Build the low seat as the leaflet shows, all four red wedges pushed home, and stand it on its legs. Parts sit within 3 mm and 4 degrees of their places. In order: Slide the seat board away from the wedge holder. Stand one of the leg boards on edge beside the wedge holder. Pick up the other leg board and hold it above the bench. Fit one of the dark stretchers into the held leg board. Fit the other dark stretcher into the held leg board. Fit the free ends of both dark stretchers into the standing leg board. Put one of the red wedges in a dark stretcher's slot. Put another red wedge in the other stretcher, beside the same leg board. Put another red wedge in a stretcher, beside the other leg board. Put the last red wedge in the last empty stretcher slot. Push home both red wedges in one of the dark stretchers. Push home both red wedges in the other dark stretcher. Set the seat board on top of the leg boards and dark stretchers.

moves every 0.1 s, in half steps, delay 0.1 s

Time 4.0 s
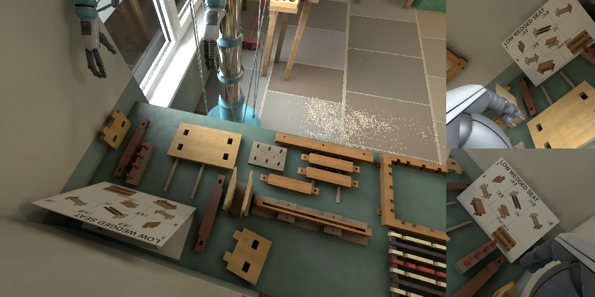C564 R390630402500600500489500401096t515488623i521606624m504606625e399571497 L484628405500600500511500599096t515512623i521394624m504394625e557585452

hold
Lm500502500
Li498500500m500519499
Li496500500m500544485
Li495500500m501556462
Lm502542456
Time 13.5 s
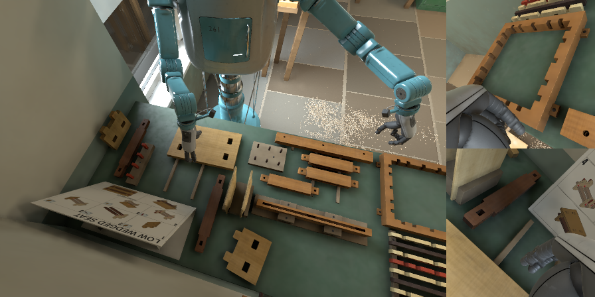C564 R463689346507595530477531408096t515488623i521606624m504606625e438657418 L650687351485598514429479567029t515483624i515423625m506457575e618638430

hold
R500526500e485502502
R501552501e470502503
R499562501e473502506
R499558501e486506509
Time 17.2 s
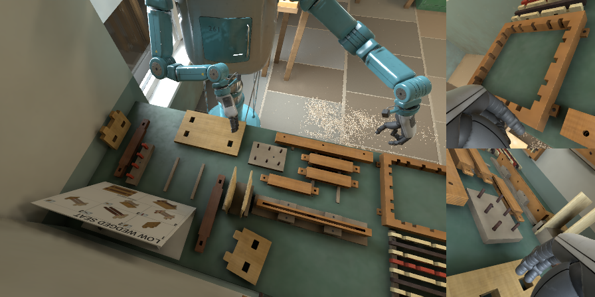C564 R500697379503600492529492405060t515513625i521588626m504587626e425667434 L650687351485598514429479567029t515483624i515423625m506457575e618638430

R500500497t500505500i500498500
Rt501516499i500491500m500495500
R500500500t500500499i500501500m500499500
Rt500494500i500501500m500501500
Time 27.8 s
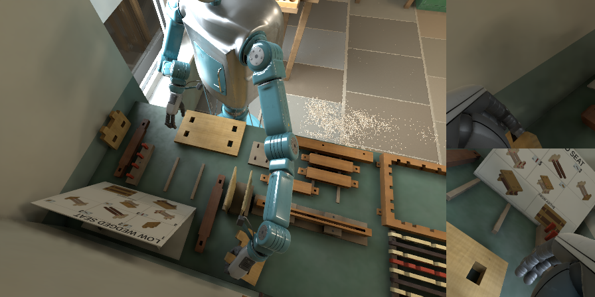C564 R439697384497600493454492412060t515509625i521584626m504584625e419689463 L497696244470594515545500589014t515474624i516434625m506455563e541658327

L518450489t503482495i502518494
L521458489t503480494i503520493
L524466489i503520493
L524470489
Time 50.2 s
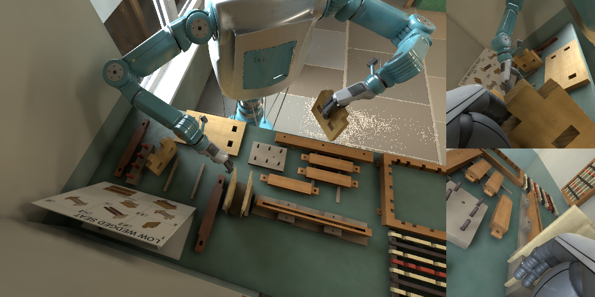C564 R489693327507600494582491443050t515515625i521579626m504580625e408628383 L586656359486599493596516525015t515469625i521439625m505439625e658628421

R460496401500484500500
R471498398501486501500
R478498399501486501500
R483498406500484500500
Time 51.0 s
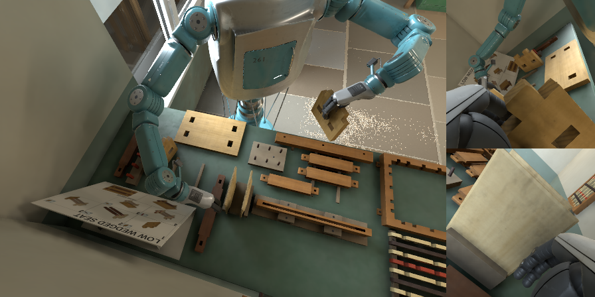C564 R477692287509600497594491466050t515515625i521579626m504580625e428638363 L586656359486599493596515525015t515469625i521439625m505439625e658628421

R500542473
R498536490
R497522500
hold
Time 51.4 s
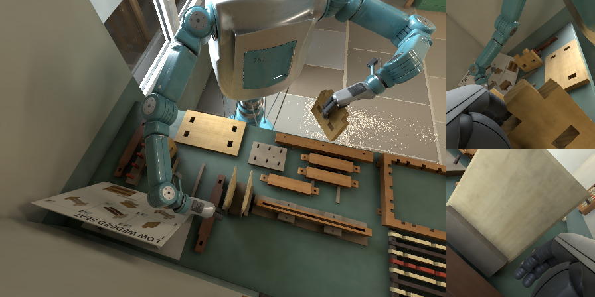C564 R477700282509600498596491472050t515515625i521579626m504580625e440641356 L586656359486599493596515525015t515469625i521439625m505439625e658628421

hold
hold
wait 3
R499498501
hold
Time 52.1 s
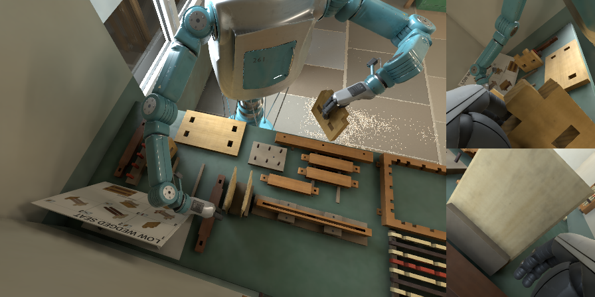C564 R477700282508600497595491471050t515515625i521579626m504580625e440641356 L586656359486599493596516525015t515469625i521439625m505439625e658628421

hold
hold
R500526497500498500500
R500552497
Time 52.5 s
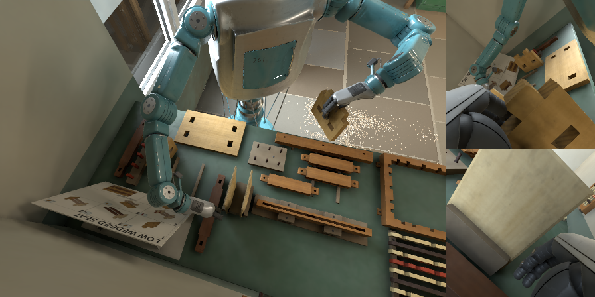C564 R477701282508600497595491472050t515515625i521579626m504580625e439641356 L586656359486599493596516525015t515469625i521439625m505439625e658628421

R501554499
R501540499
R500520500
hold
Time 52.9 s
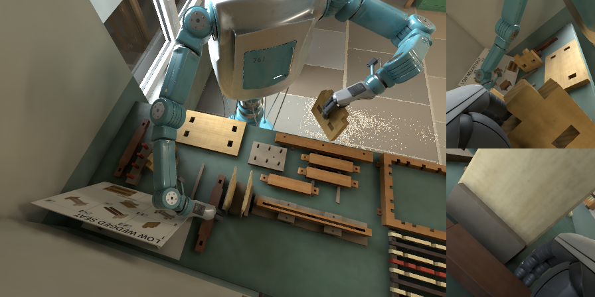C564 R477710282509600497596491472050t516514625i521579626m504580625e446644354 L586656359486599493596515525015t515469625i521439625m505439625e658628421

Rt499505500i500495500m500495500
hold
Ri500494500m500495500
Rt499505500i500494500m500495500
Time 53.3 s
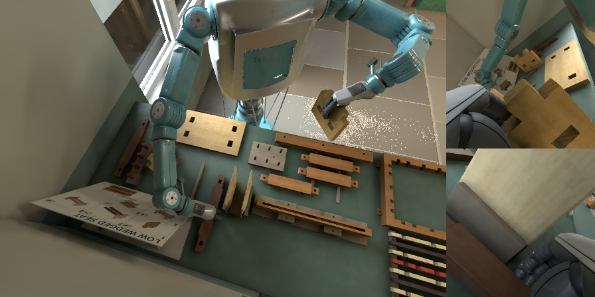C564 R477710282508600497596492472044t516516625i521575626m504575625e446644354 L586656359486599493596516525015t515469625i521439625m505439625e658628421

Ri500494500m500495500
Ri500499500m500495500
Rt500501500m500495500 Lt500483494i500508497m500505498
R501508501t500505499i500495499m500499499
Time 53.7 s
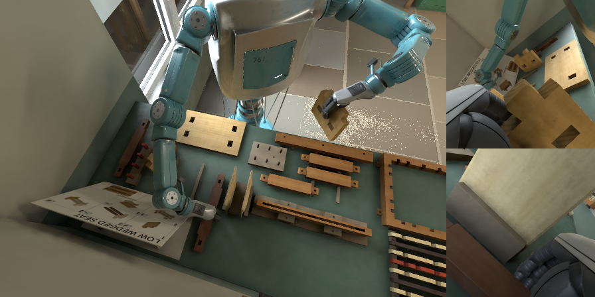C564 R477710282508600498596492472040t516516625i521572626m504571626e446644354 L586656359486599493596516525015t515469625i521439625m505439625e658628421

Rt500511498i500491498m500498499
Rt500518497i500488497m500496498
R501490501t501519497
R501460501m500496499
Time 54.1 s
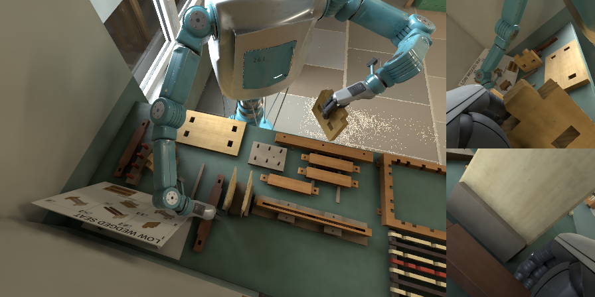C564 R477710282508600498596492472037t515517624i521569625m504570625e446644354 L586656359486599493596516525015t515468624i522438625m504438625e658628421

R500432500e459476503
R500422500i499489498m500495499e462468503
R500434500
R500456500
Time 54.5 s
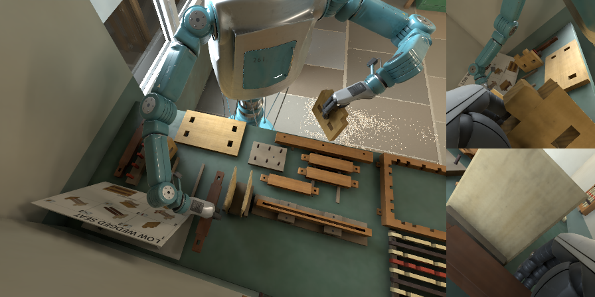C564 R477697282508600497596491472037t515518624i521569626m504570625e439640355 L586656359486599493596516525015t515468624i522438625m504438625e658628421

R500474500
R499488501
hold
Lt502484495i499508498
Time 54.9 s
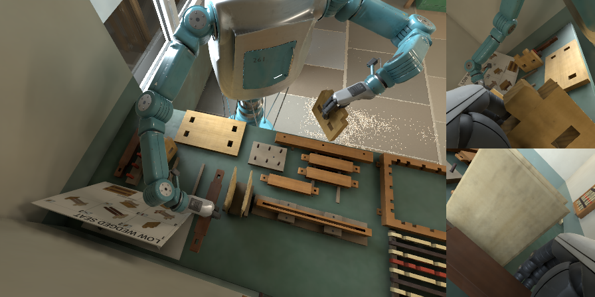C564 R477692282508600497596491472037t515518624i521569626m504570625e437638356 L586656359486599493596516525015t515468624i522438625m504438625e658628421

hold
hold
hold
R503500500
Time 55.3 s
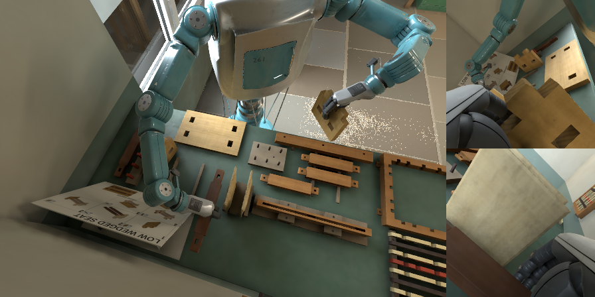C564 R477692282508600497596491472037t515518624i521569626m504570625e437638356 L586656359486599493596515525015t515468624i521438625m504438625e658628421

hold
hold
hold
R501472514
R502444531
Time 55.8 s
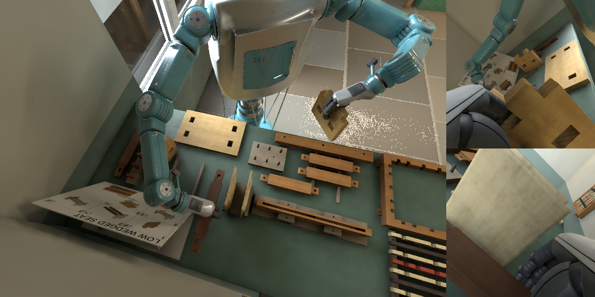C564 R477692282508600497596491472037t515518624i521569626m504570625e437638356 L586656359486599493596516525015t515468624i521438625m504438625e658628421

R504422544
R507412549503502500500
R508414548503506500500
R509424541500508500500
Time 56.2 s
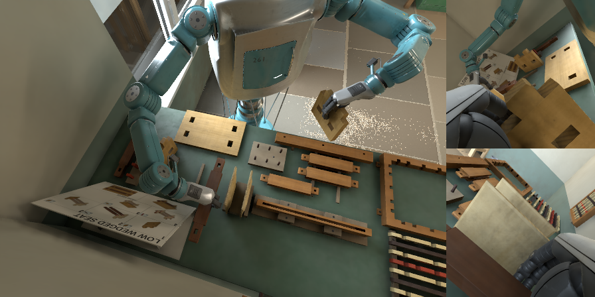C564 R478680289508600497596491472037t515518624i521569626m504570625e426633362 L586656359486599493596516525015t515468624i521438625m504438625e658628421

R509434535500508500500e468468520
R512440532501510499500e474470517
R522444536501520499500e473472521
R530450541501528499500
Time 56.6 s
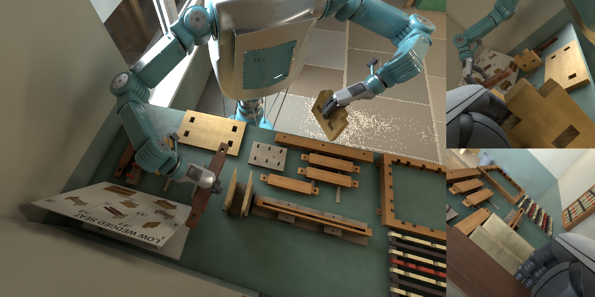C564 R480662298508600497593492465037t515518624i521569626m504570625e418626367 L586656359486599493596516525015t515468624i521438625m504438625e658628421

R535462539501534499500
R537478534501538499500
R537492528500538500500
R538498526500538500500
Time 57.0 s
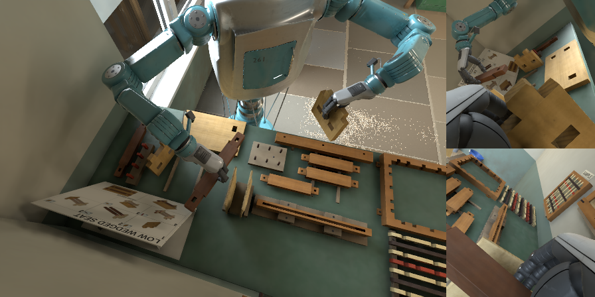C564 R487655307507600495582492444037t515518624i521569626m504570625e414622371 L586656359486599493596516525015t515468624i521438625m504438625e658628421

R538500526501538499500
R538500526501536499500
R537500525501536499500
R537500525501538499500
